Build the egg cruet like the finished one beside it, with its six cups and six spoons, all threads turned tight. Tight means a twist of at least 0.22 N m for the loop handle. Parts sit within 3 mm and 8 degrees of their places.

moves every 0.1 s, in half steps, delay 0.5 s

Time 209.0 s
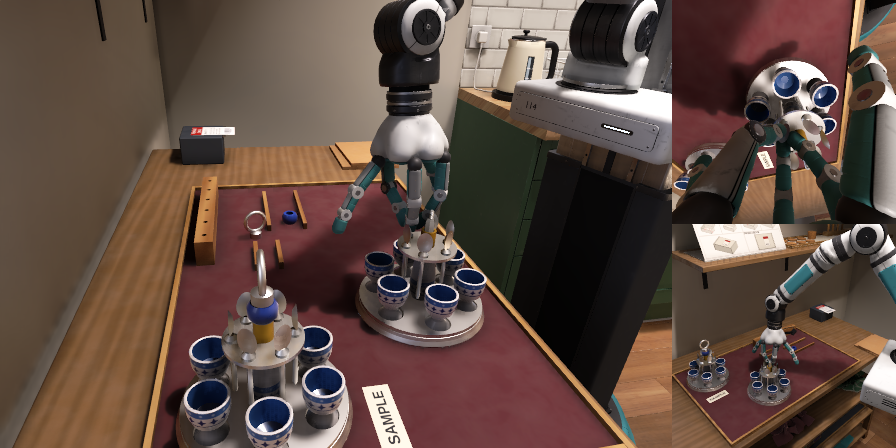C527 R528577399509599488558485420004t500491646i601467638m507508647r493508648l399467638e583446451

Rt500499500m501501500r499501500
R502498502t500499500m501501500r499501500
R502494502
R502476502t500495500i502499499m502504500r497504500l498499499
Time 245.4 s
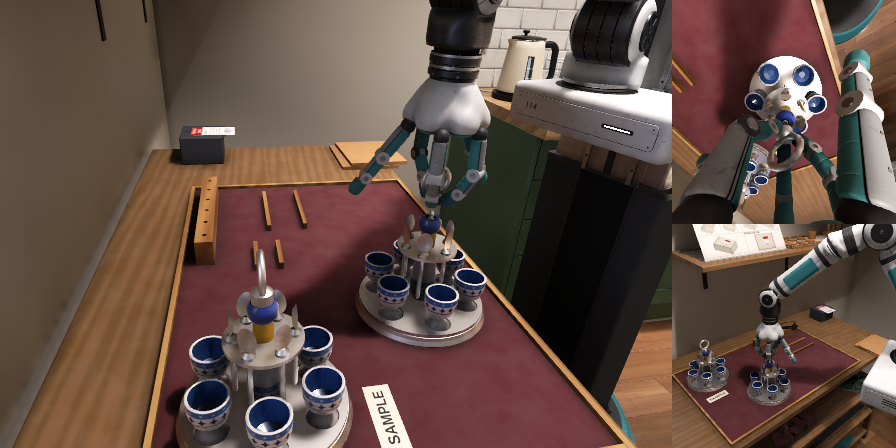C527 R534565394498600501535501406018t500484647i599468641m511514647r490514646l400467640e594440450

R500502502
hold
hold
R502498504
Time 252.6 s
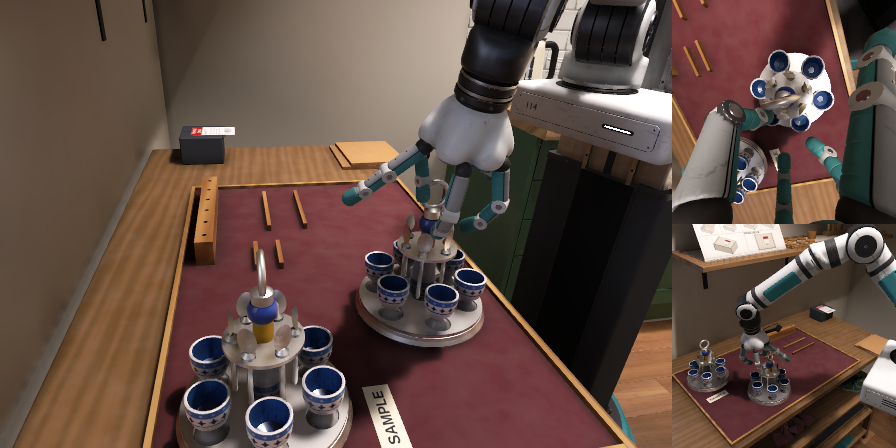C527 R534565385488597523547526416055t500467646i612464630m522530647r479530646l388464630e594446439

R529498465500480500500
R507500462500478498500t500503499
R487500466500478498500t500504499
R468498479498478500500t500504499
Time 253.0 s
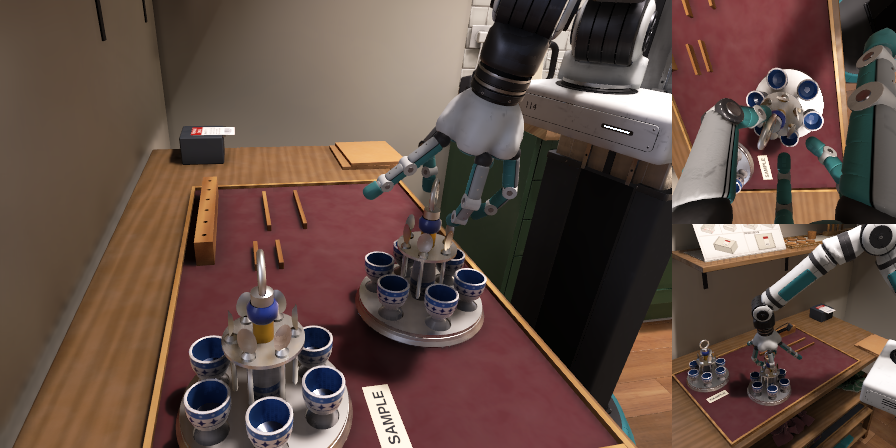C527 R542565391484597520559526424059t500460647i612464630m522530647r479530646l388464630e600441444

R460498499498476500500
R463498523500476500500
R471498541500476502500
R487498554500474500500t500497501
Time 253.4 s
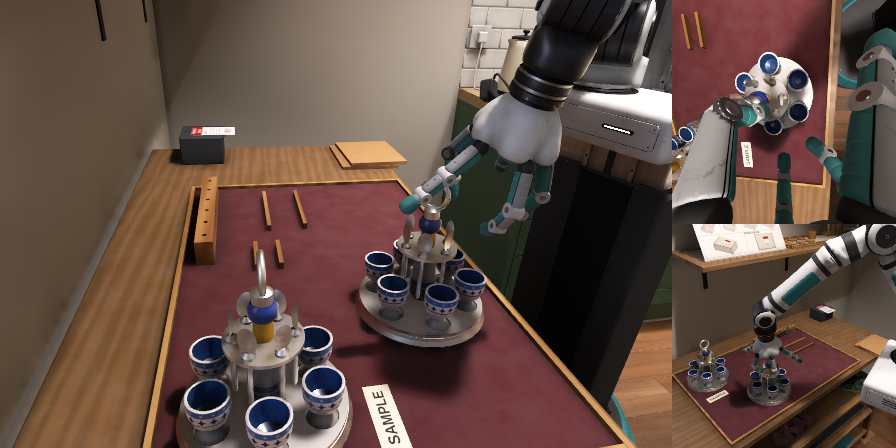C527 R547565384481597518571526434059t500461647i612464630m522530647r479530646l388464630e601442440

R505498558500474500500t500496501
R527498553500474500500t500495501
R543498541500476500500t500496501
R544498521500478500500
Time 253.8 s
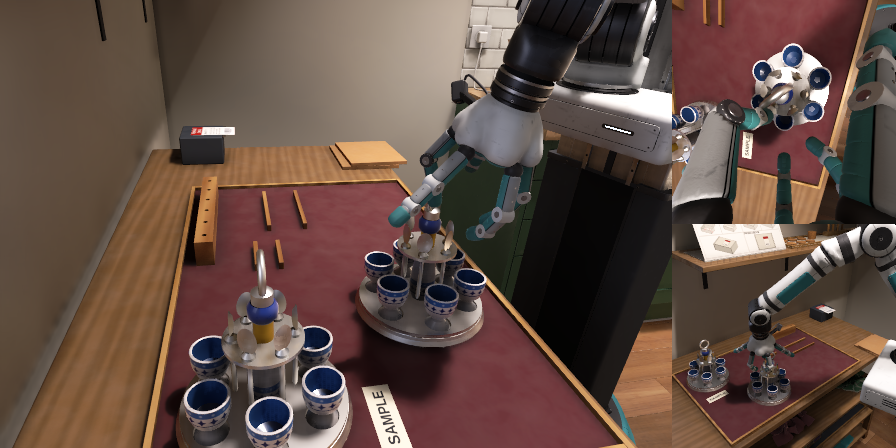C527 R539565384478597514581526448055t500467645i612464630m522530647r479530646l388464630e599442443

R532498503498482498500
R496494504496490490500t500503499
R458490515494496482500t500504499
R432490516493500476500
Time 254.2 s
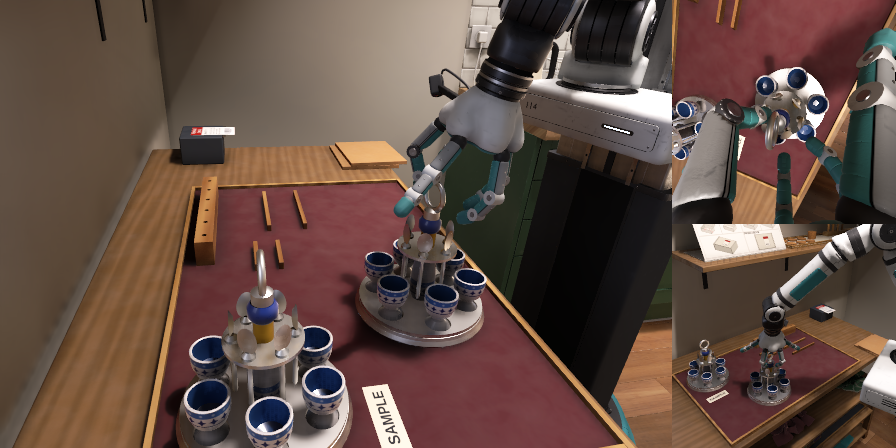C527 R541565395476597509590526465059t500461647i612464630m522530647r479530646l388464630e603436451

R426492508493500474500
R436496494495500478500
R450498487494500484500
R474498491496500492500
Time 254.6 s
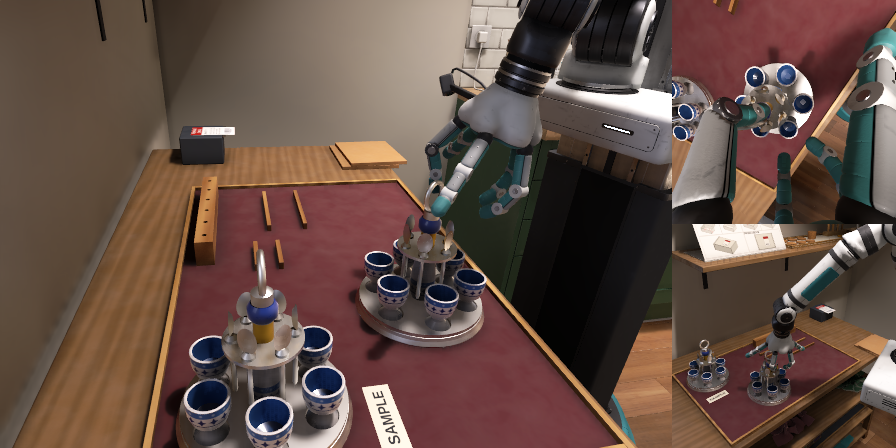C527 R544565397480598505595521475059t500461647i612464630m522530647r479530646l388464630e603436453

R492498500
R502498502500500500500
hold
R500498502
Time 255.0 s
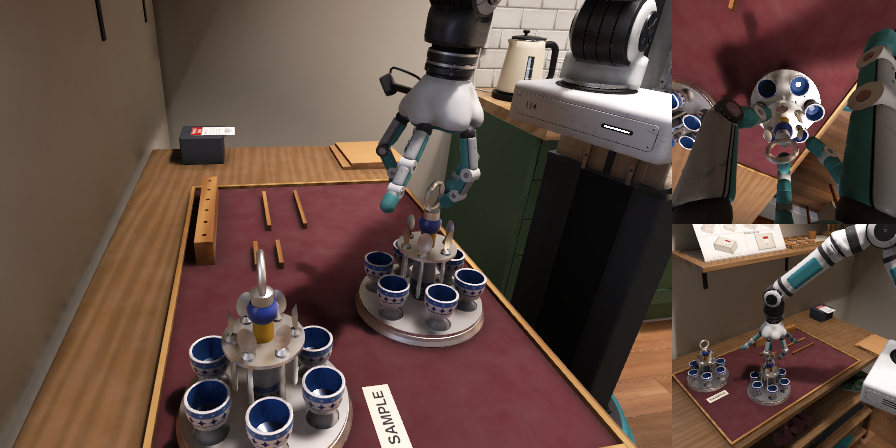C527 R529564397497600501597503475058t500463647i612464630m522530647r479530646l388464630e591441451

R500498504500504500500m499501500r500499500
R504498508500528500500
R508498514500556500500r500498500
R512498520500580500500
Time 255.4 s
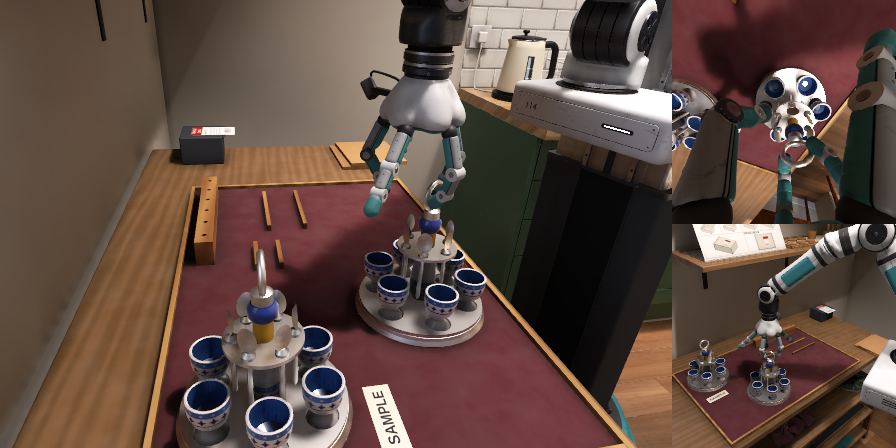C527 R527564396500600500597500475059t500463647i612464630m522529647r478531646l388464630e590442450

R515498522500598500500
R522498519500602500500r500498500
R524498515500602500500m498502500
R524498509500600500500
